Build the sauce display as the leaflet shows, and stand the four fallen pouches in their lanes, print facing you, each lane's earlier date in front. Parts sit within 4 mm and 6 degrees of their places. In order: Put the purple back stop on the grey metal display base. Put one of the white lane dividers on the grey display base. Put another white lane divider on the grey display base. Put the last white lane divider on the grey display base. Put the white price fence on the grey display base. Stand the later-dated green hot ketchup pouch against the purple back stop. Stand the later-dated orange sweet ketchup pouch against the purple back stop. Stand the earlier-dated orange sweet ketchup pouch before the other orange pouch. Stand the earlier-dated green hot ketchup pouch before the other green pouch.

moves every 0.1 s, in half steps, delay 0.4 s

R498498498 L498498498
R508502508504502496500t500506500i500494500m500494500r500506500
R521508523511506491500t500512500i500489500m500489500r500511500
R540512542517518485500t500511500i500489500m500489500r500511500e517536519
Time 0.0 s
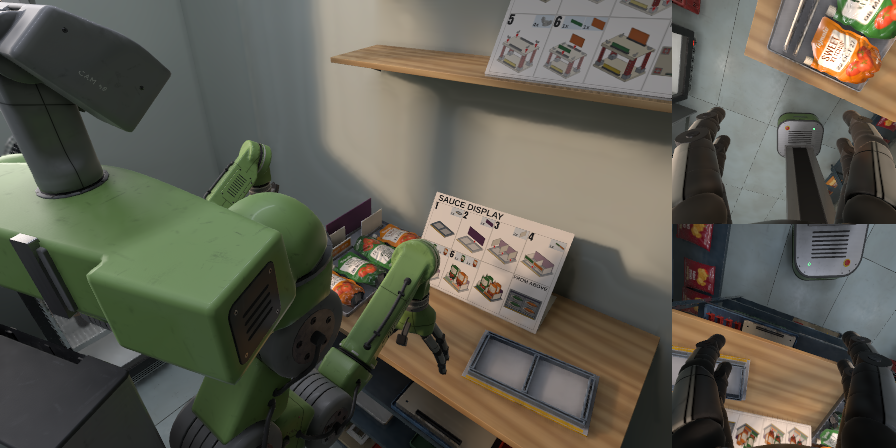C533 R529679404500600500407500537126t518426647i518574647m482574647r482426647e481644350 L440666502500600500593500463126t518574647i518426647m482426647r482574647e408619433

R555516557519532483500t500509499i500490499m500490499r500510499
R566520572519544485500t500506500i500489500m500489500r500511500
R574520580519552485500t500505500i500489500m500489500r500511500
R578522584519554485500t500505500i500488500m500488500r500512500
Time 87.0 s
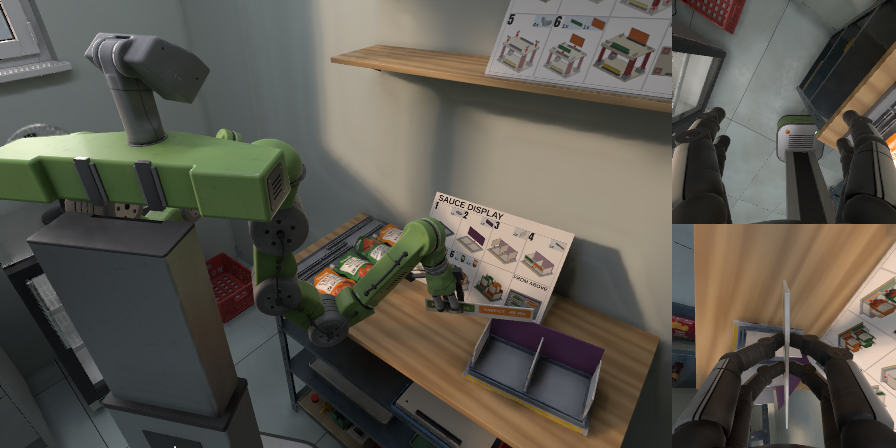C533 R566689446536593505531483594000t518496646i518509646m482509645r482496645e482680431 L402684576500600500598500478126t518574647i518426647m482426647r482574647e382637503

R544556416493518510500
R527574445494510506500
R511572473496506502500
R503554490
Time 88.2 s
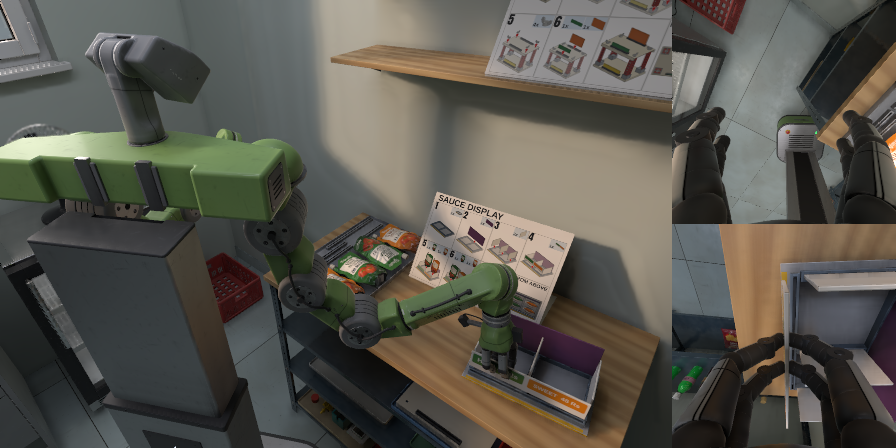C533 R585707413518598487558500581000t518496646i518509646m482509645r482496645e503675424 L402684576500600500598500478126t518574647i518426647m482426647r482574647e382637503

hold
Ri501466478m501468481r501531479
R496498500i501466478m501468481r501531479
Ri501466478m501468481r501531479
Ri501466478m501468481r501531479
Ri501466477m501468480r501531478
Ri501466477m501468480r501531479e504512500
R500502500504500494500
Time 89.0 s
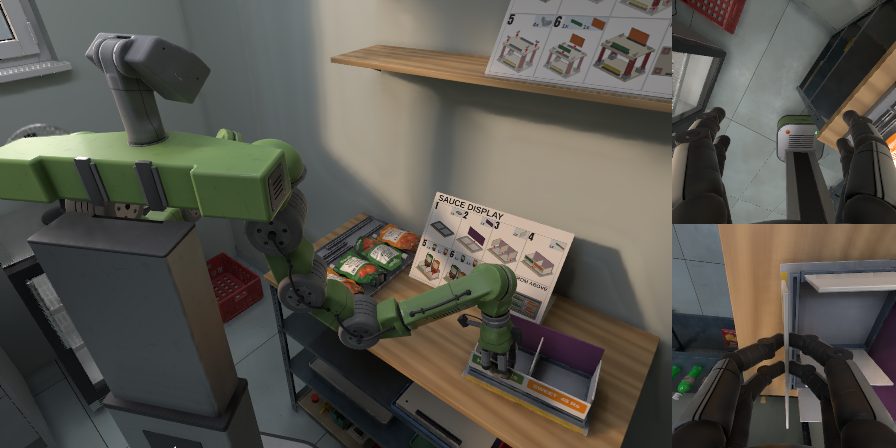C533 R585707413518597487558500581000t518495646i518509646m482509645r482496645e502675424 L403684576500600500597500478126t518574647i518426647m482426647r482574647e382637503

R502508502509500488500
R502508500509500486500
R500512500509498486500
R504516504509498488500
R508520506506500492500
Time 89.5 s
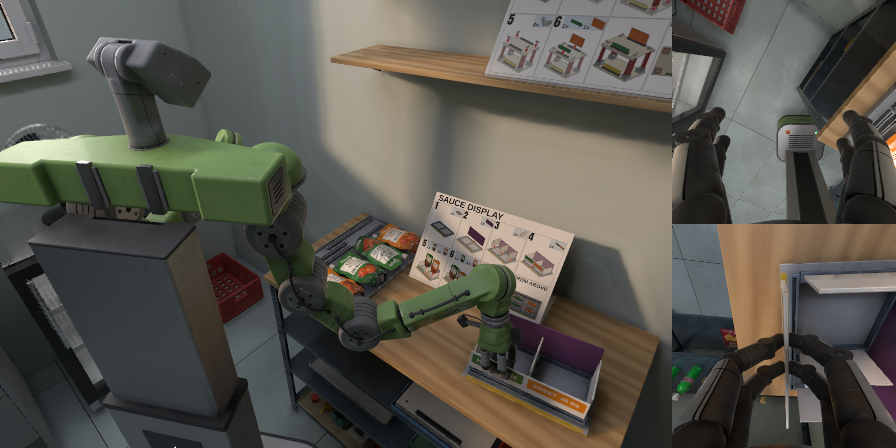C533 R585708414520597488558498581000t518495646i518509646m482509645r482496645e502677424 L403684576500600500598500478126t518574647i518426647m482426647r482574647e382638503

R506518504
R502514502500500498500
R498510500
R496508498
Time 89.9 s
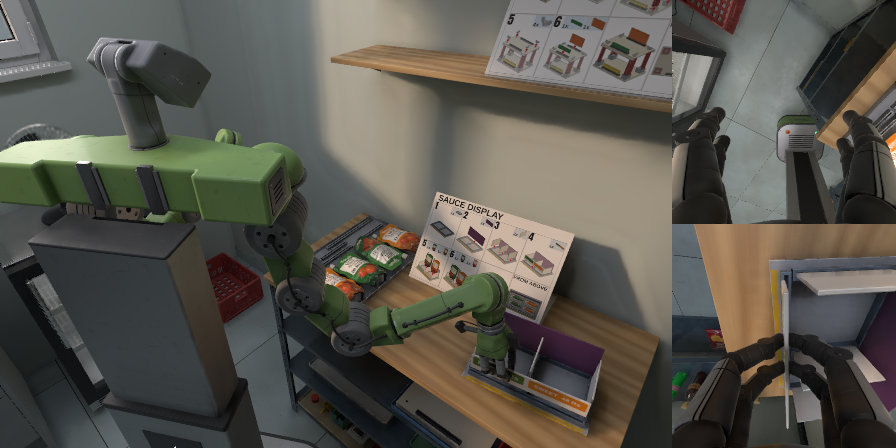C533 R587711414528596494557488581000t518495646i518509646m482509645r482496645e498680423 L402684576500600500597500478126t518574647i518426647m482426647r482574647e382637503

R494506496
R492504492498500500500
R493500490
R492500492498500502500
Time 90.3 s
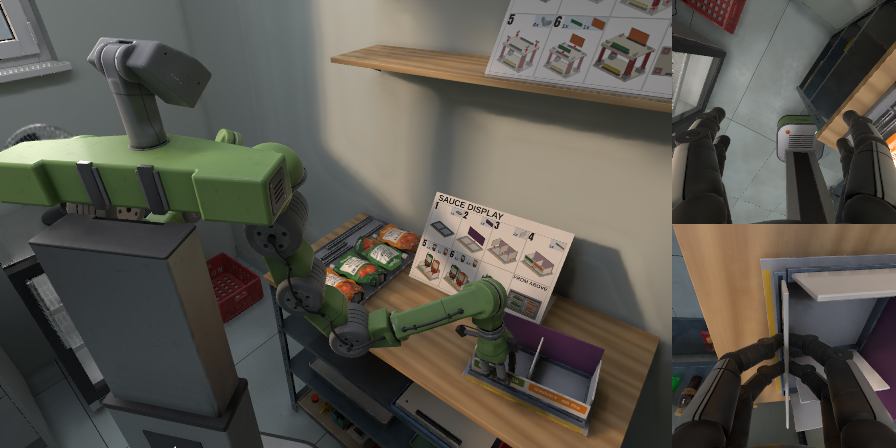C533 R588715415530595495557486581000t518495646i518509646m482509645r482496645e497681423 L403684576500600500597500478126t518574647i518426647m482426647r482574647e382637503

R490502499494500504500i501466477m501469481r501532478
R489502509492500506500
R489504515490500507500
R487504517491498510500
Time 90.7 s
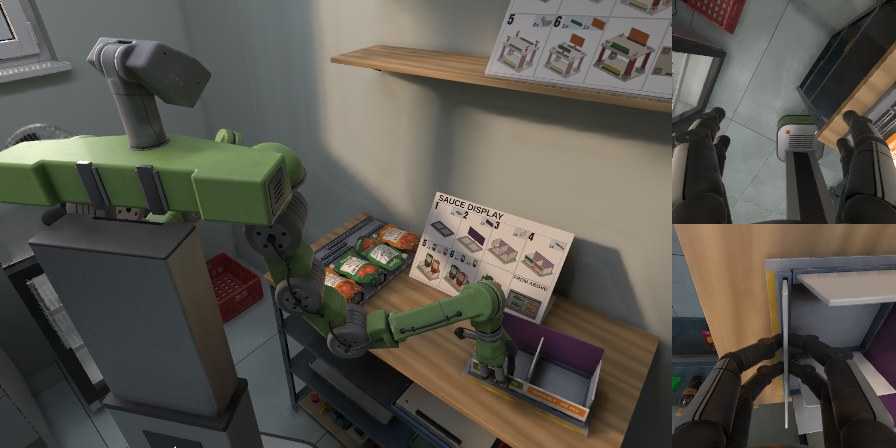C533 R587716414530595495557487581000t518496646i518509646m482509645r482495646e496681423 L403684576500600500598500478126t518574647i518426647m482426647r482574647e382637503

R489508515495498510500
R489512511499498512500
R489514511501498512500
R489514509501500512500t501524485i500467479m500468480
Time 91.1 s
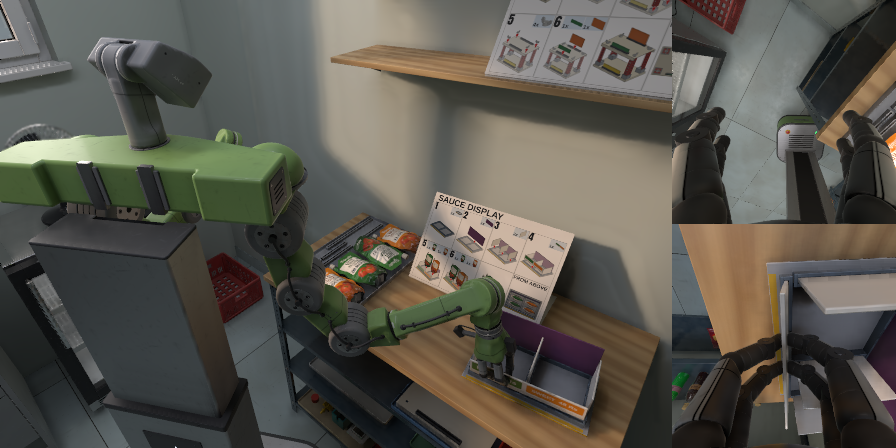C533 R586716415527596489558493581000t518496646i518509645m482508645r482495646e497681425 L403684576500600500597500478126t518574647i518426647m482426647r482574647e382637503

R492514508
R492514506
R494510504502498502500
R494508504
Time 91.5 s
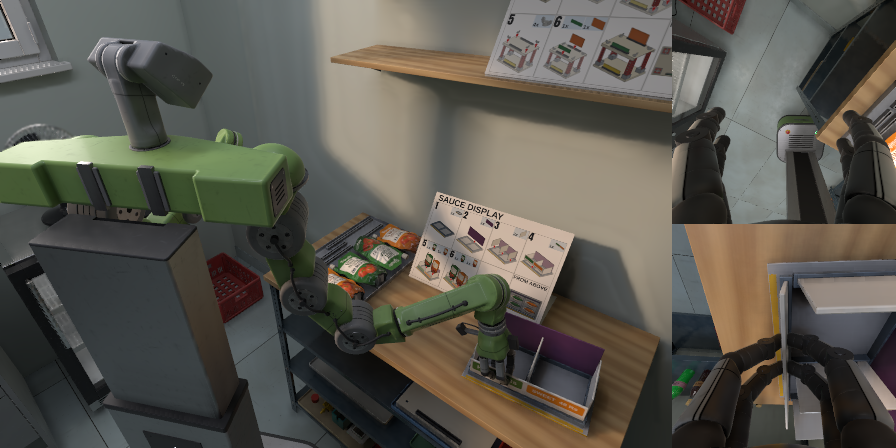C533 R587716416522597487558498582000t518495646i518509645m482508645r482495646e500679425 L403684576500600500597500478126t518574647i518426647m482426647r482574647e382637504

R494506504
hold
R494504504
hold
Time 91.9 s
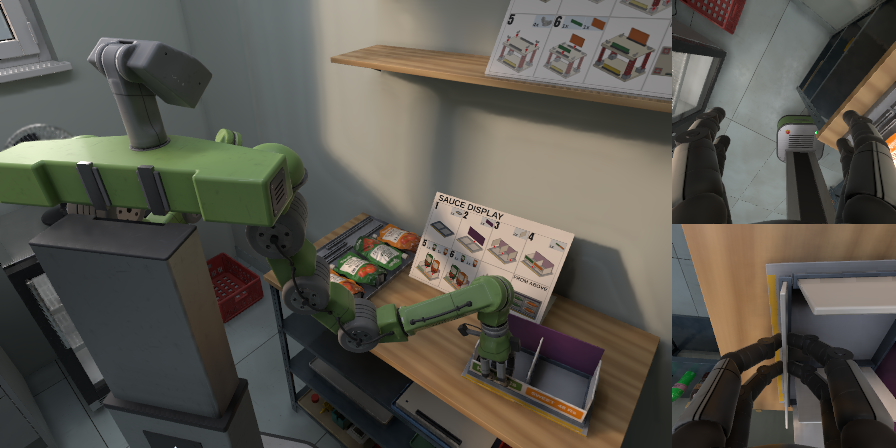C533 R587718416519597487558500582000t518495646i518509645m482508645r482495646e501679425 L403684576500600500598500478126t518574647i518426647m482426647r482574647e382637504

Rt500519489i500474485m500475486r500526484
R492504506t500507497i500491496m500491496r500510496
R492508508t500499500i500501500m500501500r500499500
Rt500499500r500499500
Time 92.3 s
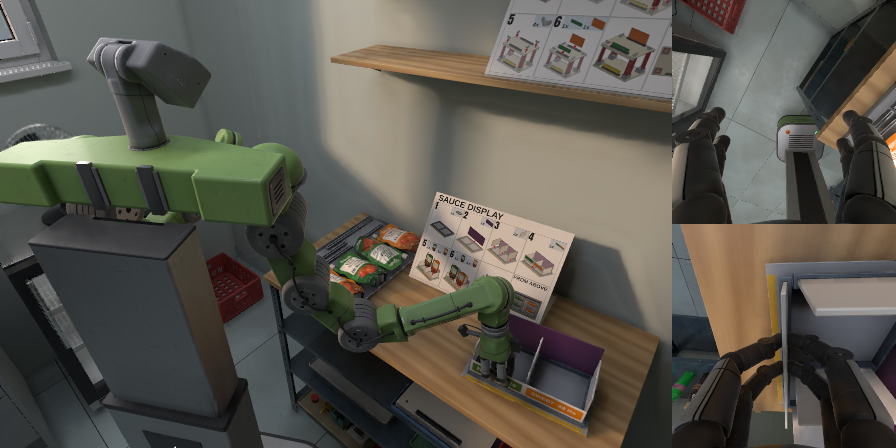C533 R587719416519597487558500582000t518495646i518509645m482508645r482495646e502679425 L403684576500600500598500478126t518574647i518426647m482426647r482574647e382637504

R492502506t500498500i500501500m500501500r500499500
Ri500502500m500501500r500498500
Rt500493499i500505500m500505500r500493499
Rt500486499i500512500m500512500r500487499
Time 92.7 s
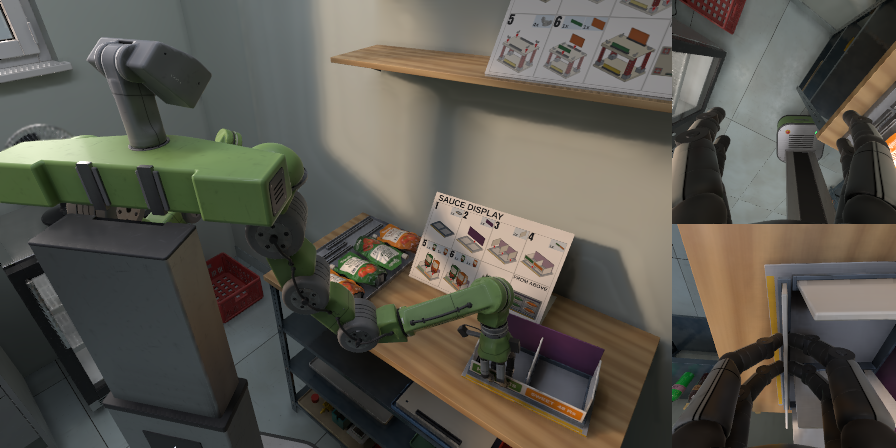C533 R587720417519597487558500582001t518494647i518511646m482510646r482493646e501679425 L403684576500600500597500478126t518574647i518426647m482426647r482574647e382637504

R498494498t500483500i500516501m500517501r500483500
R498472498t500482501i500519501m500520501r500481501
R498446500t500483501i500519501m500520501r500481501
R493420512500498500500t500483500i500519500m500519500r500481500
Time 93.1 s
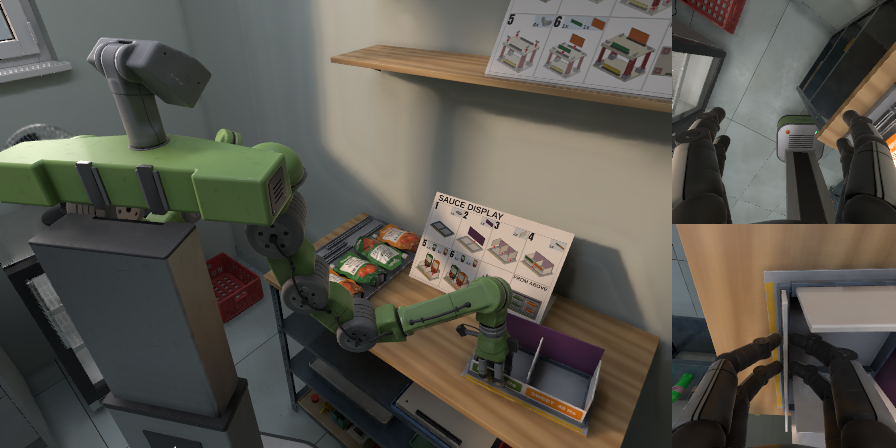C533 R587720417518598487557500582009t518489646i518514646m482513646r482489646e501679426 L402684576500600500598500478126t518574647i518426647m482426647r482574647e382637503

R484412529500492500500t500483500i500519500m500519500r500481500
R471428563498476502500t500482500i500519500m500519500r500481500
R459456588496460504500m500513500
R457478594496450504500i500506499m500505499
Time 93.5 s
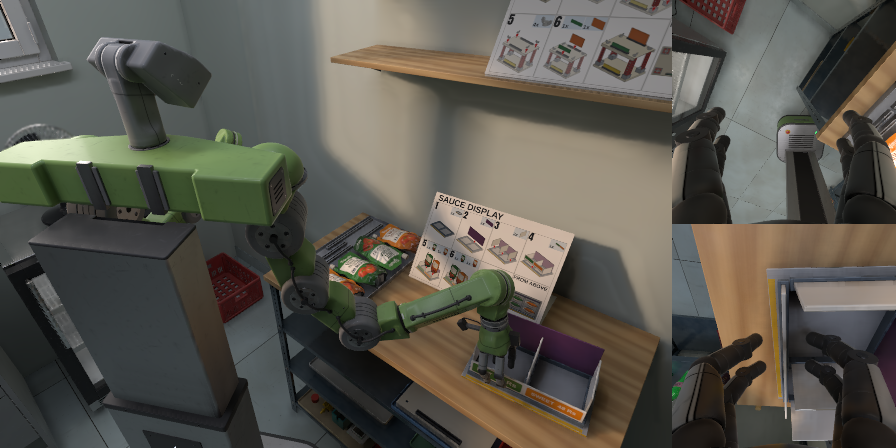C533 R587713417518598487557500582053t518466647i518535647m482536647r482467647e502678426 L403684576500600500597500478126t518574647i518426647m482426647r482574647e382637503

R459488588498444504500i500500499
R462494582498442504500
R464496578498442504500
R464498578498444504500
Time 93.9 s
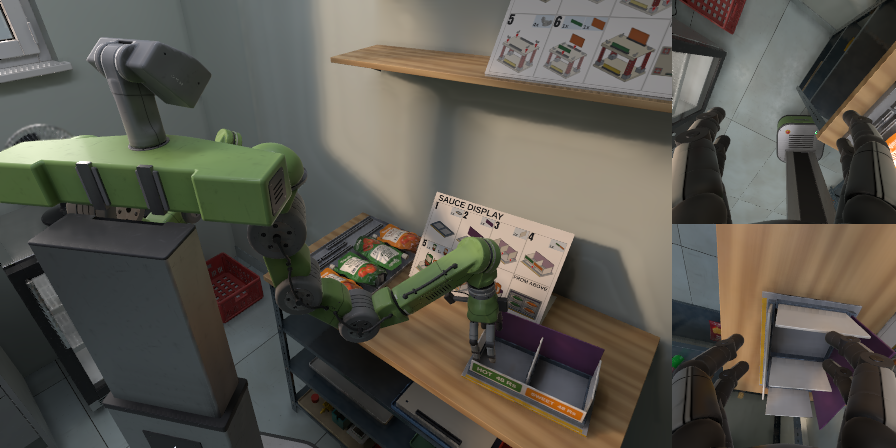C533 R580700432520597489539502592093t518446647i518556647m482556647r482447647e501675430 L403684576500600500598500478126t518574647i518426647m482426647r482574647e382637503

R464496578498444504500
R464496580498442504500
R464496578498444504500
R464496576498444504500
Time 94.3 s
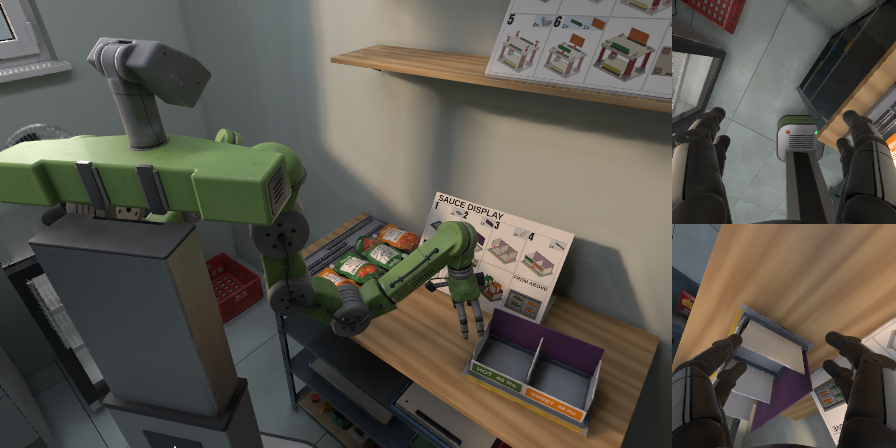C533 R573699449521598496499505600093t518446647i518555646m482555646r482446647e495675434 L403684576500600500597500478126t518574647i518426647m482426647r482574647e382637503

R464496578498444502500
R464496578498444502500
R464496578498444504500
R464496578498444504500
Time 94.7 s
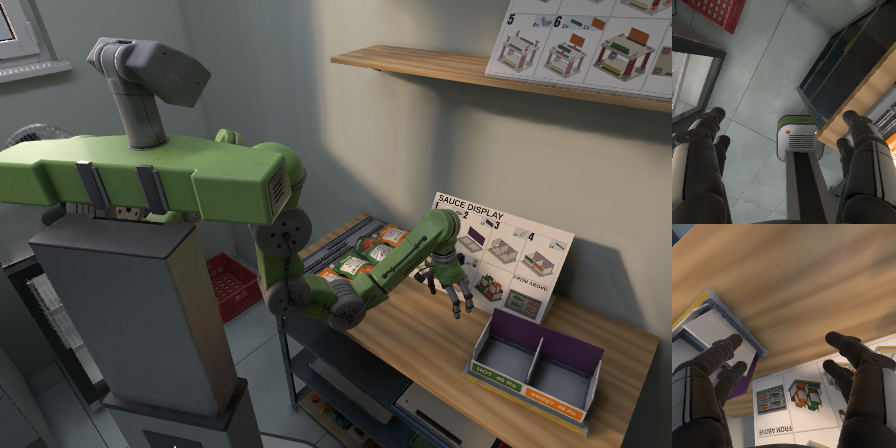C533 R566698466519598501459507591093t518446647i518555646m482555646r482446647e492674438 L403684576500600500597500478126t518574647i518426647m482426647r482574647e382637503

R464496578498444502500
R464494578498442502500
R464494578498442504500
R464496578498444504500
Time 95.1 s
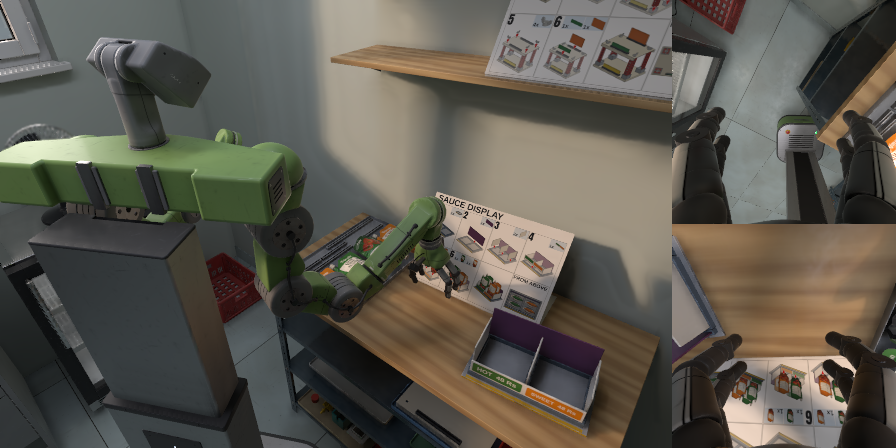C533 R558698483515599506425507566093t518446647i518555646m482555646r482446647e491672443 L403684576500600500597500478126t518574647i518426647m482426647r482574647e382637503

R466494578500444502500
R464496578500444502500
R464496578498444504500
R464494578498444504500
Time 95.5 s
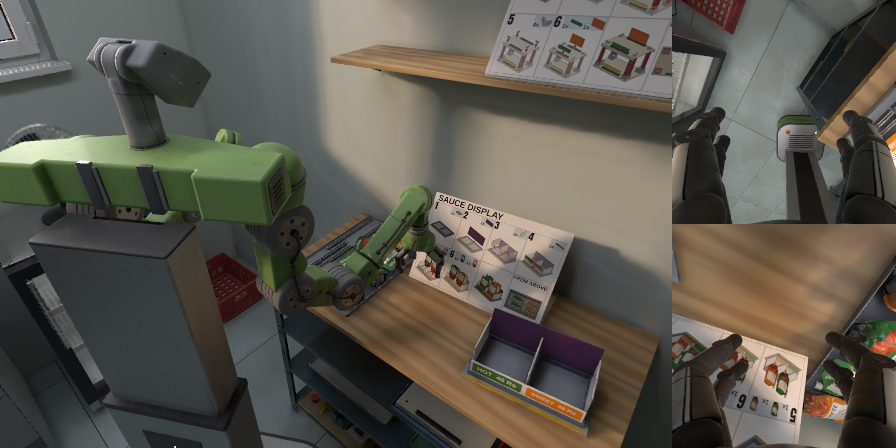C533 R551697500510599509405507529093t518446647i518555646m482555646r482446647e491669449 L403684576500600500597500478126t518574647i518426647m482426647r482574647e382637503

R464494578498444502500
R464496578498444502500
R464496580498444502500
R464498584500444502500e505458558 Le500502504
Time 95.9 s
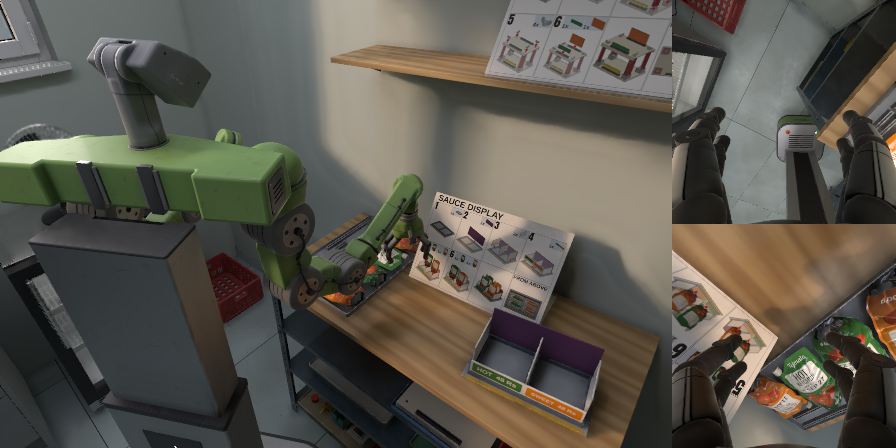C533 R543697518503600509401504488093t518446647i518555646m482555646r482446647e493665458 L403684576500600500597500478126t518574647i518426647m482426647r482574647e382637503

R461506590500446502500
R459520590500458502500
R462534580500472500500
R475542553502486500500
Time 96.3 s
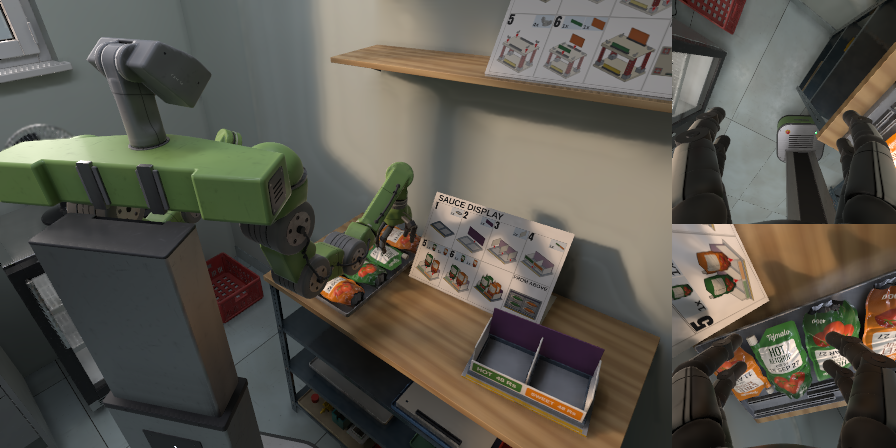C533 R536697535498600507414502449093t518446647i518555646m482555646r482446647e494659469 L403684576500600500597500478126t518574647i518426647m482426647r482574647e382637503

R487542523
R496526504
R500508496502500498500
hold
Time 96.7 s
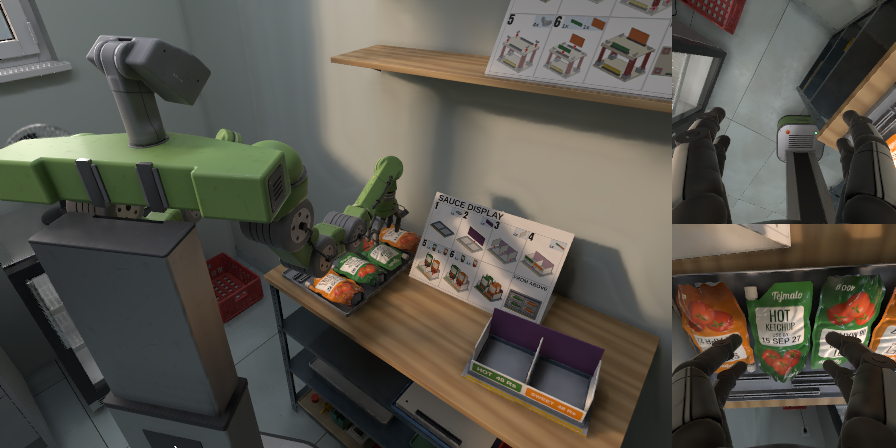C533 R528702553495600504431499427093t518445647i518555646m482555646r482446647e494651482 L402684576500600500597500478126t518574647i518426647m482426647r482574647e382638503

hold
hold
hold
R498514498500502500500
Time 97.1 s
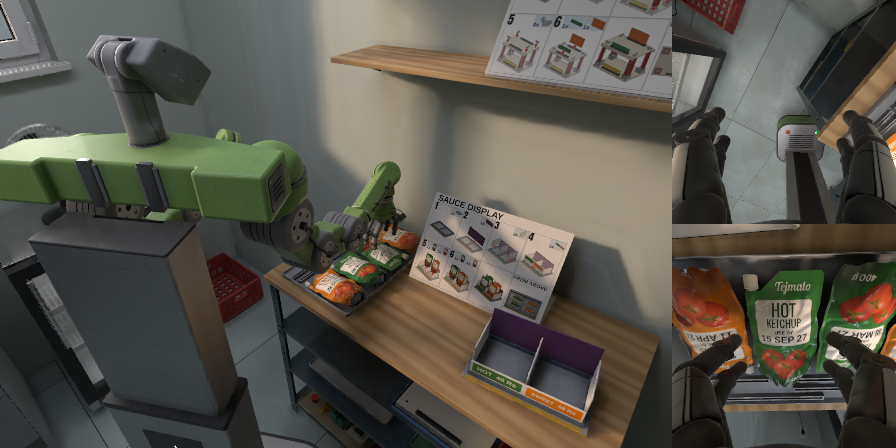C533 R527707554495600504432500427093t518445647i518555646m482555646r482446647e494652483 L402684576500600500597500478126t518574647i518426647m482426647r482574647e382638503

R498532496500504500500
R498548496500506500500
R500554498502506500500
R498550498
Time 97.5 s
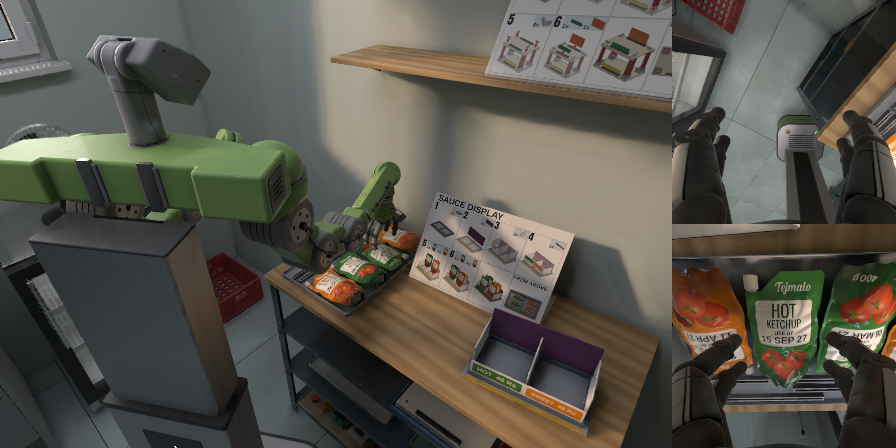C533 R527707554495600505432500427093t518445647i518555646m482555646r482446647e494652483 L402684576500600500598500478126t518574647i518426647m482426647r482574647e382638503

R498540498
R498530498
R498526496
R498518494m500499501
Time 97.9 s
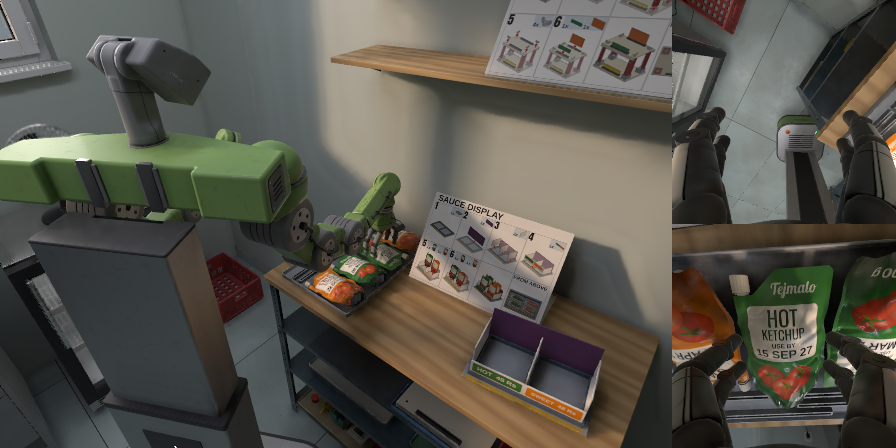C533 R527718554495600505429500429093t518445647i518555646m482555646r482446647e494654483 L402684576500600500597500478126t518574647i518426647m482426647r482574647e382638503

R498512496r500499500
Ri500501501m500498501
Rt500499500
Rt501497499i500503501m500499501r500497500
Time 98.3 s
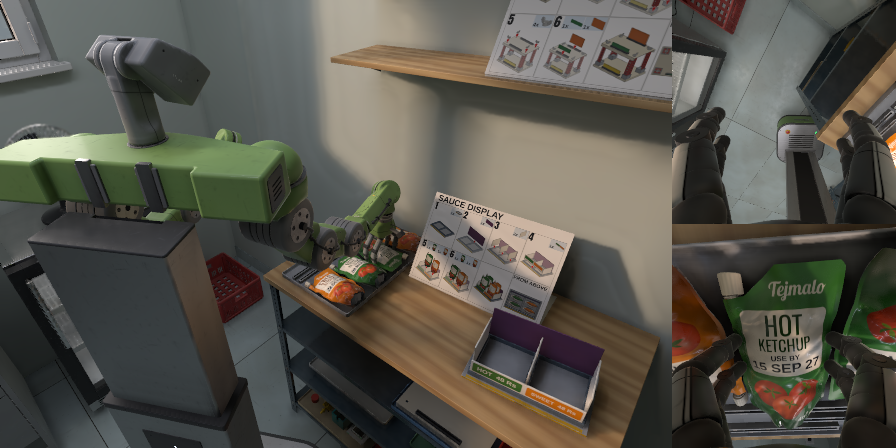C533 R527724554495600506429500429093t518445647i518554646m482556646r482446647e494656483 L402684576500600500597500478126t518574647i518426647m482426647r482574647e382638503

Rt501491499i500509500m500505501r500490500
R498510496t501485498i500514499m500510500r500484499
R500512498t500485499i500515499m500511500r500484499
Rt500488498i500515498m500511499r500487498
